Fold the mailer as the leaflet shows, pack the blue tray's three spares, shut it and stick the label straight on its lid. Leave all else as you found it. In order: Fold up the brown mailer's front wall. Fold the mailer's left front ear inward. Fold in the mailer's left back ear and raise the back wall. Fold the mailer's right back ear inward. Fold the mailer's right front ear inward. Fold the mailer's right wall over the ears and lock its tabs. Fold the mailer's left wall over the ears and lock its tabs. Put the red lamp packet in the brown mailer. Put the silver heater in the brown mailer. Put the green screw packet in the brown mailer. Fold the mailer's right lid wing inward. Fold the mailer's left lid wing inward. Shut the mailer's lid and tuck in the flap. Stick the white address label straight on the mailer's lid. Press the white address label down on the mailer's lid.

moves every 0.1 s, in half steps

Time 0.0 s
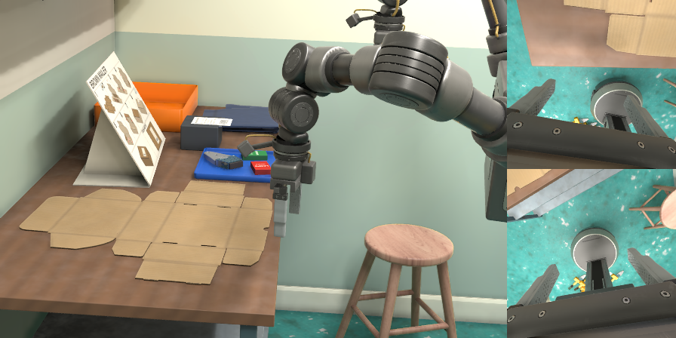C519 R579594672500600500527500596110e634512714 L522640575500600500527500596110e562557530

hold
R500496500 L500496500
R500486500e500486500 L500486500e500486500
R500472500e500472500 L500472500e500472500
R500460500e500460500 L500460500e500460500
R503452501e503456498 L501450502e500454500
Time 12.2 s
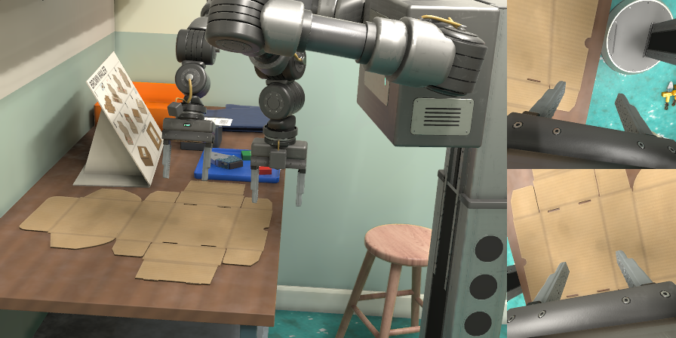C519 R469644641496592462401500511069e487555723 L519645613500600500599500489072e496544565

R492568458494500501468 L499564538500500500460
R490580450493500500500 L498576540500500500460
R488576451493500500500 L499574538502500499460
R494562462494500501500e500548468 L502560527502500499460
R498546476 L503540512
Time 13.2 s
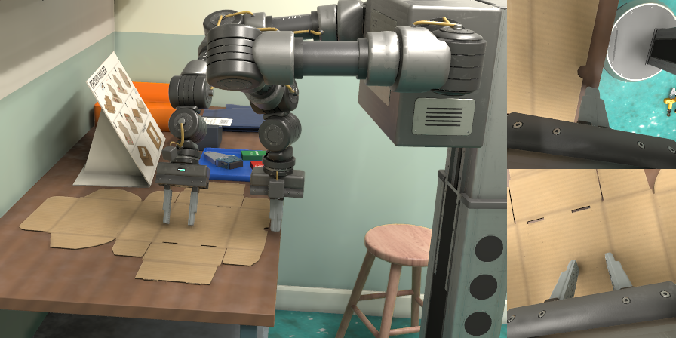C519 R466665629495589455401500510044e486574712 L519663623500600500599500489000e495563575

L496502498500500500500
hold
hold
L495500499
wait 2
L492502498
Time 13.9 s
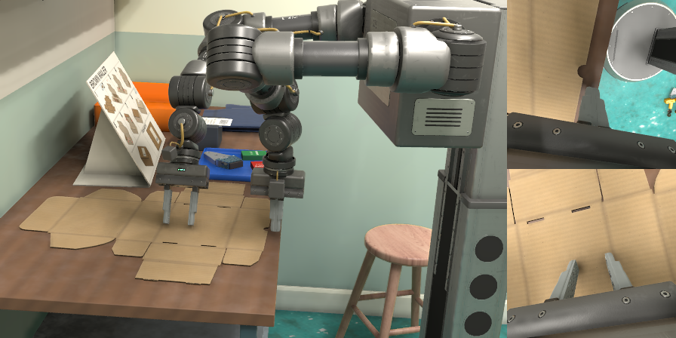C519 R466665629495589455401500510044e486574713 L519663623500600500599500489000e495563576

L489502497
hold
hold
hold
L496506500
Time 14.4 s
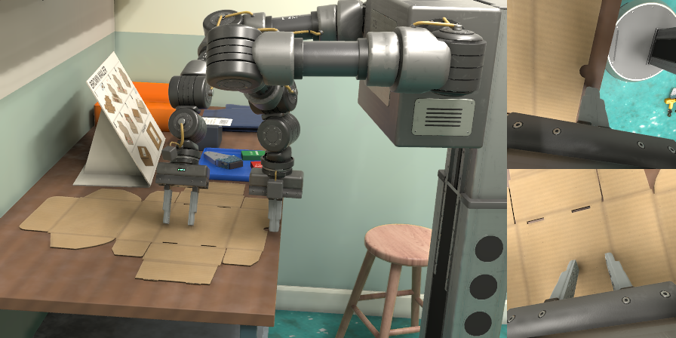C519 R466665629495589455401500510044e486574712 L518663622500600500599500489000e495563575

L497512499
L498518501
L496518500e502510508
L491514501e501504506
L484506500
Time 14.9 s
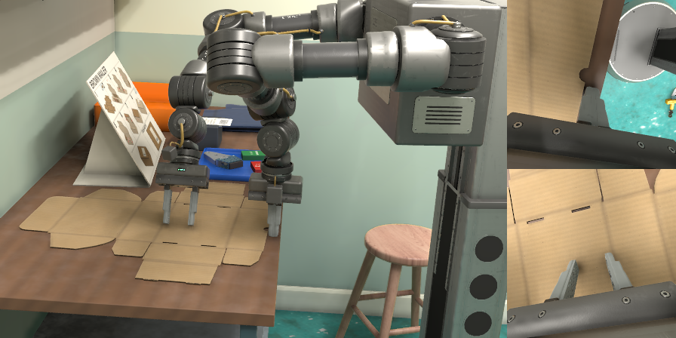C519 R466665629495589455401500510044e486574712 L518667623500600500599500489000e495565576

L482504501
L478502501500500500500
L482500501
R500532500 L479496500
L479488500
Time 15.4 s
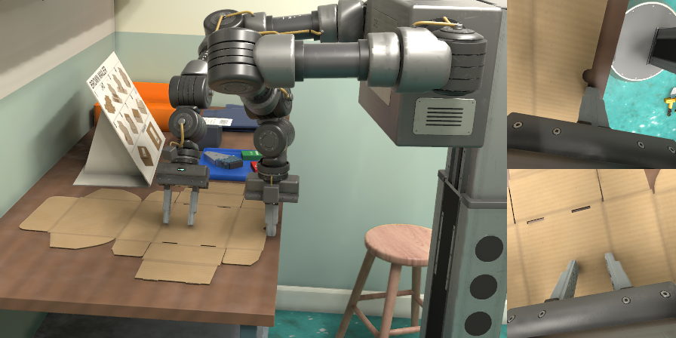C519 R466665629495589455401499511043e486574712 L517666623501600500599499489000e495565575

L478478501
L478468501
R503532501 L473458502
L459448501506500506500
L444444500512500509500
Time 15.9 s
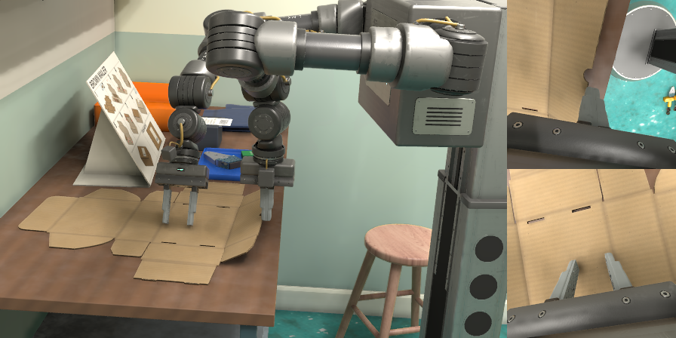C519 R466665629495589455401499511043e486574712 L513656623501600502599500488000e495557573

L425452497522498515500
L411466494529498518500e511480408
L403492492533498520500e515506399
L402514490532498519500e517536402
R504532500 L413530490529498513500
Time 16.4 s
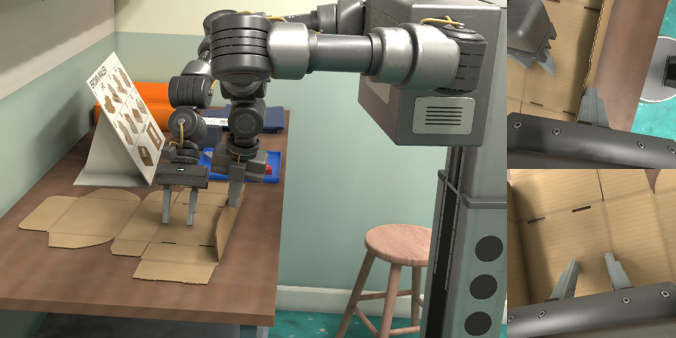C519 R466665629495589455401500511043e486574713 L494650623488596527598515491000e497555552

L426532492522498510500
L445534493515500505500
L459530496509500504500
L475520496
hold
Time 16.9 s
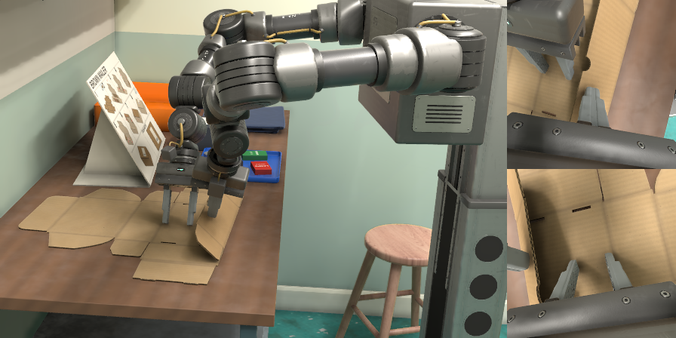C519 R466665629494589455401499511043e486574712 L485656623485592536598519492000e500564542

L488508495
hold
hold
hold
hold
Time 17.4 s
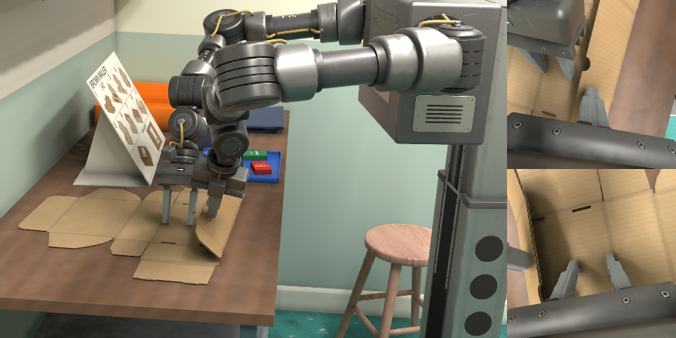C519 R466665629494589455401499511043e486574712 L485656623485592536598520492000e500565542

R504532500
hold
L493498495
L498482492
L504458484
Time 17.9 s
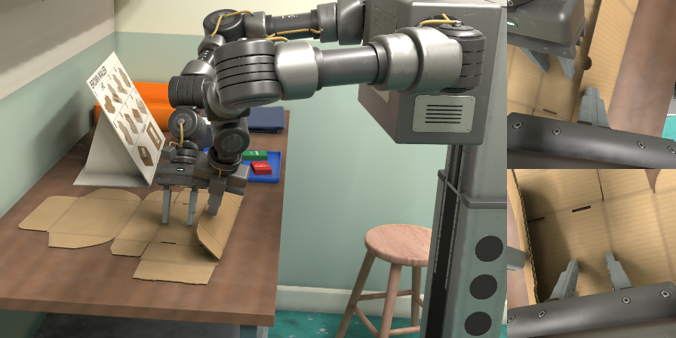C519 R466665629495589455401500511043e486574712 L485654622484592536598520492000e500563542

L511434471
L526432453499500498500
L548452435500500496500
L566478423500502493540e540474426
L577494418501502490540
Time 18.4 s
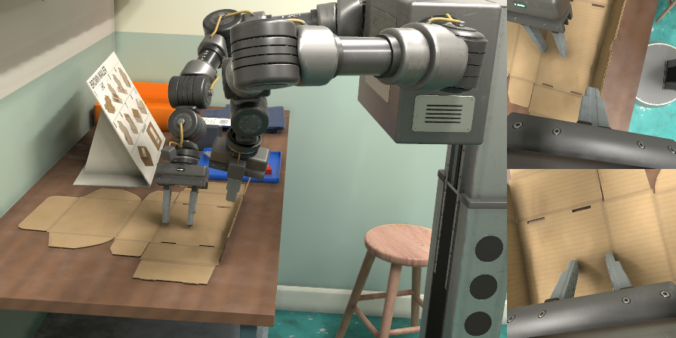C519 R466665629495589455401500511043e486574712 L495641610486592536598518492000e507553528

L580502419500502488540
L582506418500502488540
L565524425500502493540
L540556438501500497536
L518574455
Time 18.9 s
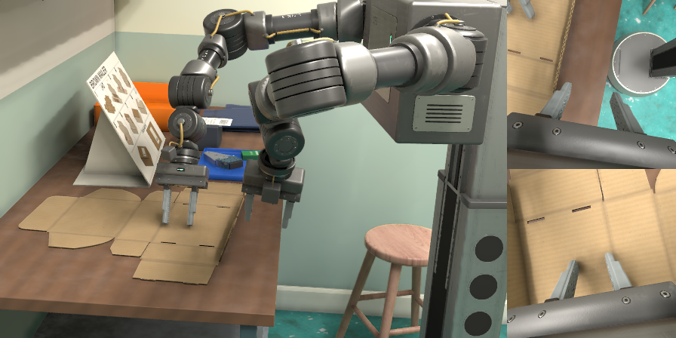C519 R466665629495589455401500511043e486574712 L513646591492593536599512491062e521558509

L502564471501500502500e526548478
L495540487e513526490
L494518494
hold
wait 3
L497502499
